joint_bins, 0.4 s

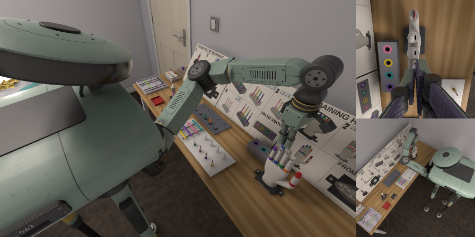R joints -19 116 70 94 62 106 12, 607 -263 258, 0 0 -100, -99 10 0, 1. Torso joints 602. Base. Camera 123 -383 723, 40 63 -67, 81 -58 -7

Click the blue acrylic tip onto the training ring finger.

128 126 130 129 130 126 128 0 128 128 128 128
